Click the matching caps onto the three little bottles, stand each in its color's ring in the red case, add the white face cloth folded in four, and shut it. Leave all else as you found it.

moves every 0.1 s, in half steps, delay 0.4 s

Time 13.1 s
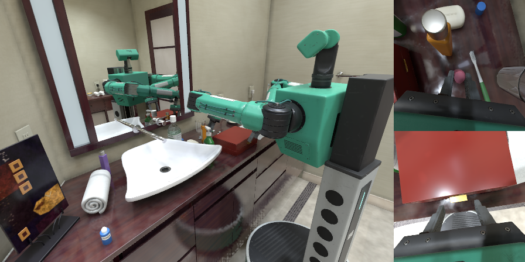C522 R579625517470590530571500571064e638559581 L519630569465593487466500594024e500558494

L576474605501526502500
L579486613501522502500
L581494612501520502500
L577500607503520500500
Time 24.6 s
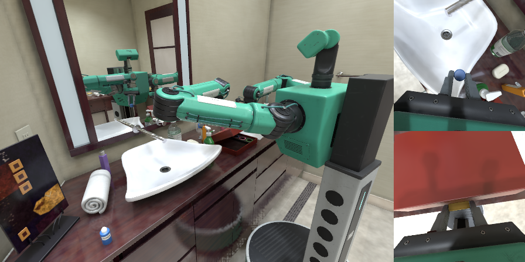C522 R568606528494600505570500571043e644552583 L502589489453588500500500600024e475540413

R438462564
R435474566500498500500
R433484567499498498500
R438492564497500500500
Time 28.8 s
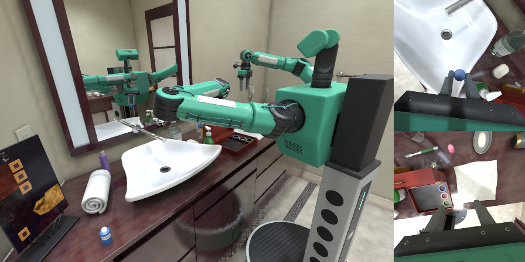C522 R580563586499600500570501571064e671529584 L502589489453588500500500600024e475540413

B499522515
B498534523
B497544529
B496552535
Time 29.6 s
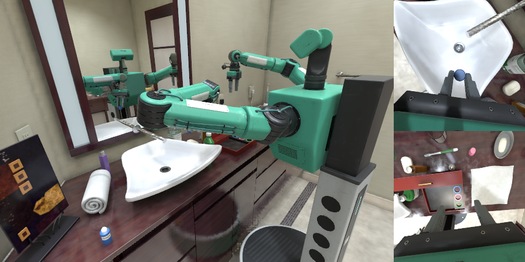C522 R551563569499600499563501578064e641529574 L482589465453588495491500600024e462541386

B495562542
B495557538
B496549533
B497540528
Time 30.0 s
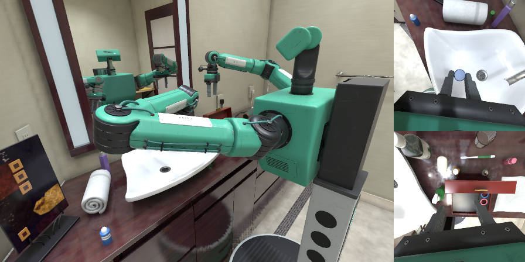C522 R513563540500600499552501585064e602529557 L458589428454588490478500598024e449540347

B498530521
B499519513
B500508506
B502507505
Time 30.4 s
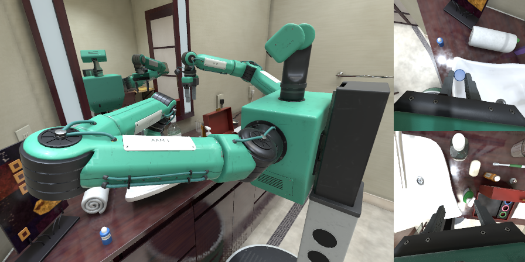C522 R486562513500600500543500590064e574529540 L443589396456588485468500595024e442540316

B505516510
B508528518
B511539525
B513548531
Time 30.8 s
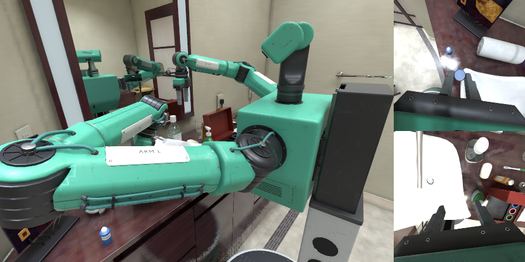C522 R480563507499600499541501591064e566529536 L440588389456588483465500594024e440540308

B515554536
B516559539
B516562540
B516563541
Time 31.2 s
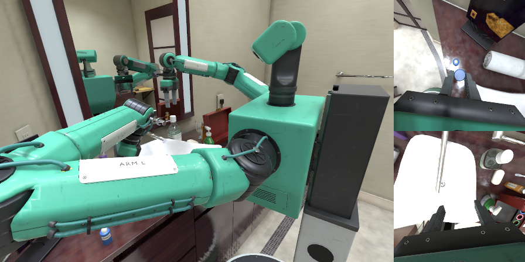C522 R458563488500600499534501594064e541529524 L427589368457588480458500591024e434541287

B516561541
B516557538
B514551534
B512544529
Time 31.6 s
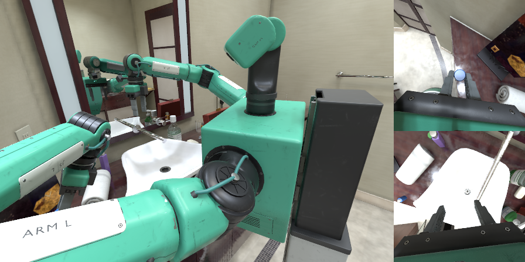C522 R425563456500600499523501597064e504529501 L409589333460588475448500585024e426540253

B509535523
B506523516
B503512508
hold
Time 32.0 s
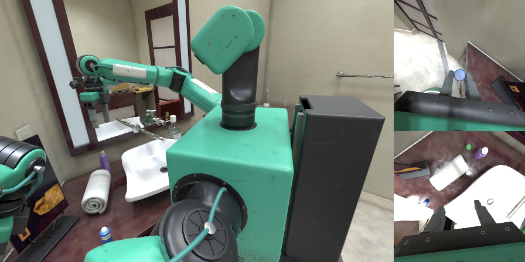C522 R400563425500600499512500599064e475529478 L397589300463588472439500579024e422540223

hold
hold
hold
hold
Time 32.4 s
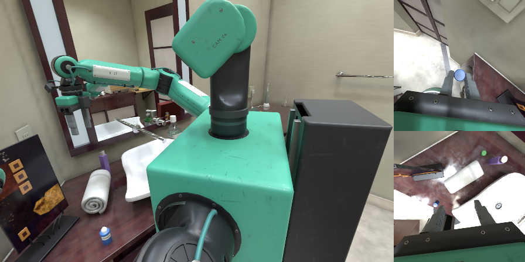C522 R394562415500600499509501600064e467529471 L395589291464588470437500578024e422540215

hold
hold
R504500504500502500482 L506500508
R498512510502514500500 L513510531
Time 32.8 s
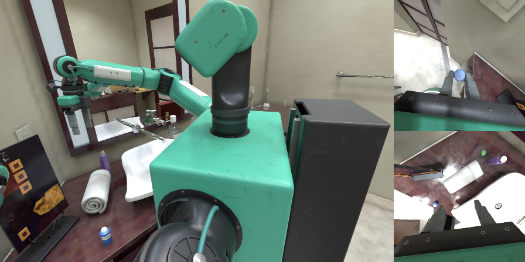C522 R394563415500600499509501600064e466529471 L395589291464588470437500578024e422540215

R491524518504526502500 L519520561500502500500
R485536529504538502500 L528530591
R482544535506546502500 L535538612500504500500e428456625
R482548537506550504500 L537542618500504500500e436448643
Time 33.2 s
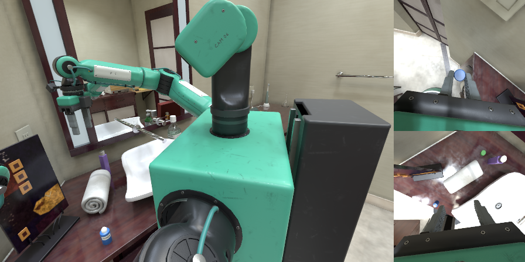C522 R394564416500600500514500599046e467530471 L396590294464588470437500578024e420540217

R482546533506552504500 L539540616500504502500e441468648
R482546533508552504500 L541542616502504500500e447496648
R482546533508550502500 L537542616502504500500e457508648
R483546531506550502500 L537542616502504500500e469516647
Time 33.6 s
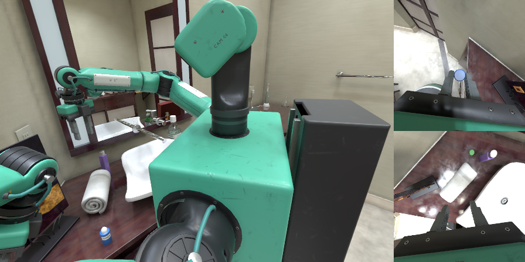C522 R390573423499600505545496589046e467532472 L402598316463588470439501579024e405531243

R482546533506550504500 L537542616502504500500e483520645
R482546533508550504500 L537544616502504500500
R483546531508550502500 L535540612502504500500
R483546529506550502500 L530532589
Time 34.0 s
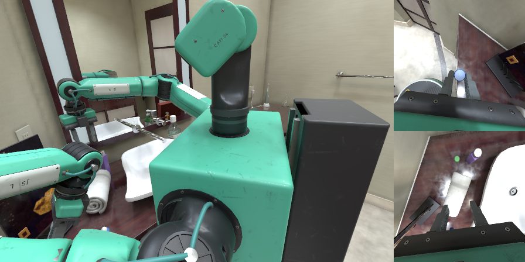C522 R385584430500599510576493565046e465535473 L411607341462588472441500581024e396531276

R483546529508550504500 L521524565502502500500
R483546531508550504500 L511512533
R481544529508552504500 L504502508500502500500
R481546529508550502500
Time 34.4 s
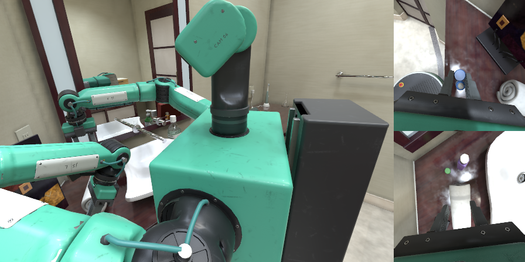C522 R381594438503599515595492531046e463539472 L418616365462588472442501582024e395537304

R483546529506550502500e477520481
R483546531506550504500 L500498498
R483546529508550504500
R483546529508550502500
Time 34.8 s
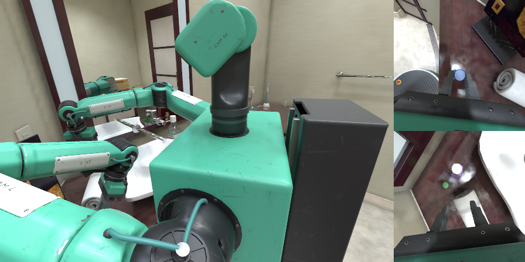C522 R377605445508598519600494493046e459544469 L419618369461588473443500582024e396539308

R485544527508548502500
R487534521506540504500
R491524516504528502500
R498512508502514502500
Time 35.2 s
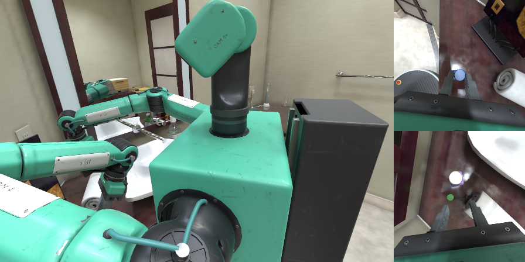C522 R373616452513597520589497455046e455549466 L419618369461588473443500582024e396539308

hold
hold
hold
hold
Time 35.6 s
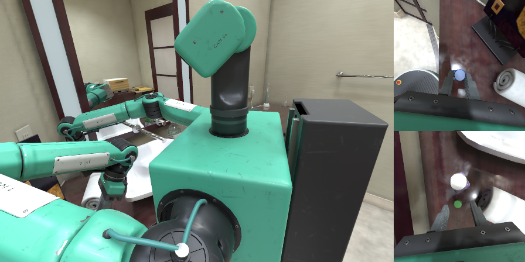C522 R370622456516597520577500437046e452553463 L419618369461588473443501582024e396539308

hold
R500496496
R498496494 L500500496
L500500494
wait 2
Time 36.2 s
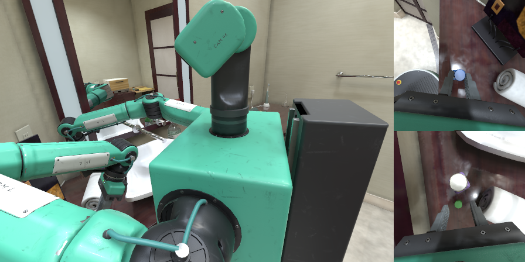C522 R370622456516597520577500437046e452553463 L419618369461588473443501582024e396539308

L506520494
L512542491502500502500
L510542492
L504528496
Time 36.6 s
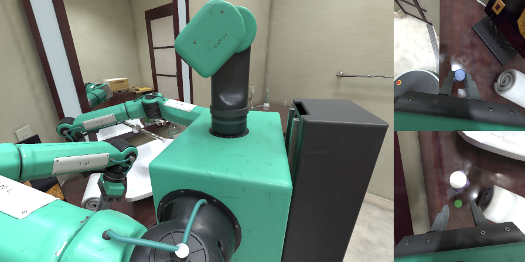C522 R370622456516597520577500437046e452553463 L419619369461588473443500582024e396539308

L502522498
L502520498
L502518498
L500518498
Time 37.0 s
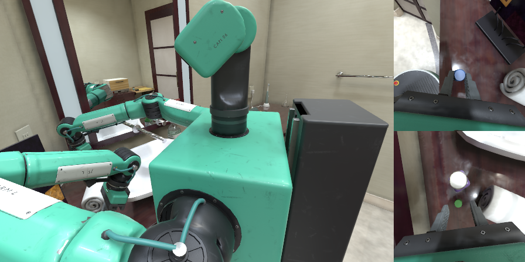C522 R370622456516597520577500437046e452553463 L421626368461588474443499582024e395543309

R502498498 L500516498
hold
L500508496
L500502496
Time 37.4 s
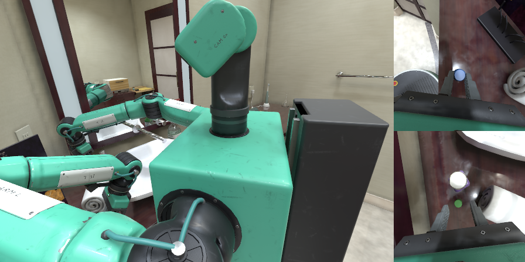C522 R370622456516597520577500437046e452553463 L421629368460588473443499582024e395545311

L500500496
hold
hold
hold
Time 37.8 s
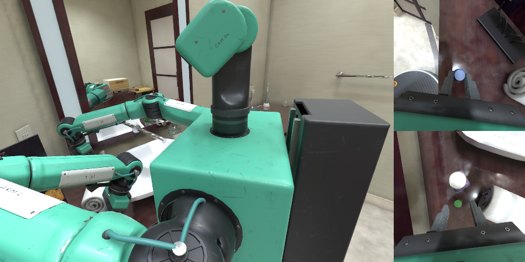C522 R370622456516597520577500437046e452554463 L421629368460588474443499582024e395545310

R496530500
R490562502502500498500
R490578502
R494572498
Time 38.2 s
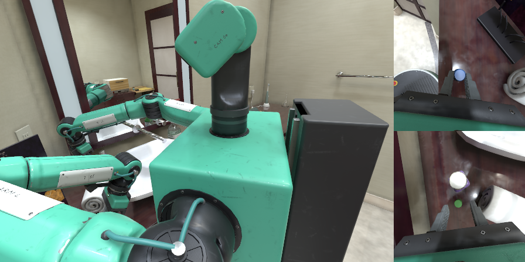C522 R370622456516597520577500437046e452553463 L421629368461588474443499582024e395545310

R500554498
R502534498
R502514498
hold
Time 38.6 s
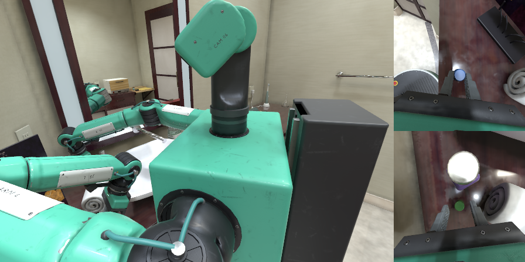C522 R368637456517596520577500437046e449562459 L421629368461588474443499582024e395545310

hold
hold
R502498500500502500460
R502498500500502500460
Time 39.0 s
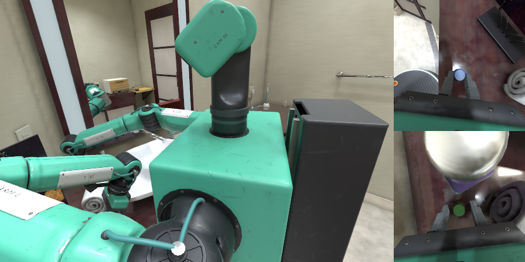C522 R368642456517596521577500437046e448565459 L421629368461588474443499582024e395545310

R502498498500500500460
hold
hold
hold
R504478496 L502486494
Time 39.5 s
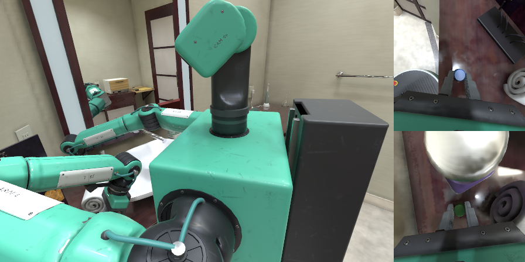C522 R368642456517596520577500436023e448565459 L421629368461588474443499582024e395545310

R508444492 L503462488
R511404488500494500500 L505434470
R510374490500482500500 L508416448500502500500
R516366499500468500500 L509410434500504498500e505438426
R526374511500456500500 L509410428498504498500
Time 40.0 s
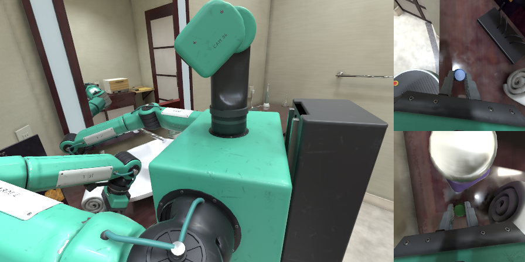C522 R368637456517596520577500436023e449562460 L420626367461588474443499582024e395543308

R545386528500452500500 L509410428498504500500e520426417
R570400545500456500500 L509412430498504500500e532416413
R590410554500460500500e593450568 L511420440e530436421
R599418559500460498500 L508438454498502500500e519466437
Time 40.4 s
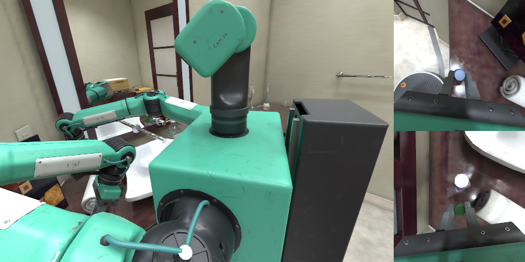C522 R372610456511597524590501455023e456547466 L422607354461589475446499584024e396530293

R599426561500462498500 L503462470e512484460
R599430563500464498500 L501484486
R601436563502462498500
R601446561502456498500 L502500500500500500500
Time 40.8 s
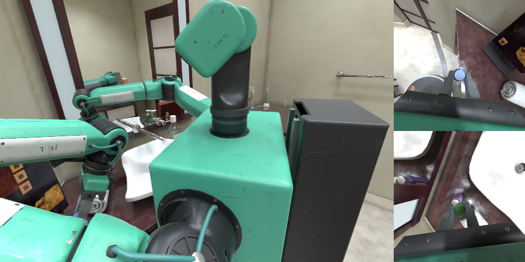C522 R389589467502597526599501487023e476535482 L424591341460588476448500585024e402516276

R582470546500458498500
R547500524500464498500
R518514509500476498500
R502510500500490500500
